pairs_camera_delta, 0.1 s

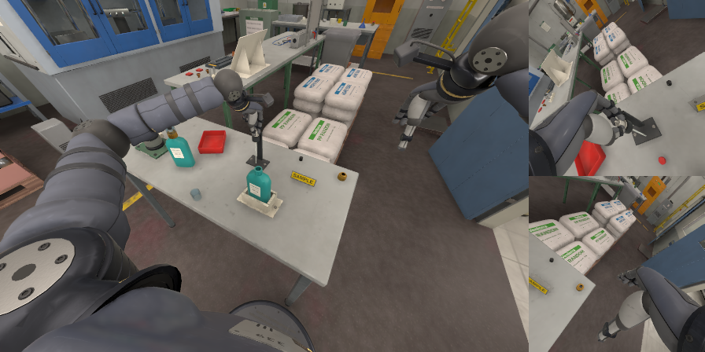R 328 -107 423, 0 67 74, 40 -68 61, 96, tips 15 -12 123, 21 106 124, 4 106 125, -13 107 122, -28 104 102. L -34 -164 648, 0 67 75, -41 68 -61, 5, tips 15 -37 124, 24 -57 125, 6 -56 125, -10 -40 60, -21 -39 54. Camera 1397, 0 -67 -74

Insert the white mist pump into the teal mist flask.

R: position x=+0 y=+0 z=+0 | L: position x=+0 y=-3 z=-3 grip=-5 thumb thumb_x=+1 thumb_y=-14 thumb_z=-5 index index_x=-1 index_y=+8 index_z=-3 middle middle_x=+0 middle_y=+6 middle_z=-3 ring ring_x=+0 ring_y=-1 ring_z=-3 little little_x=+0 little_y=-1 little_z=-2
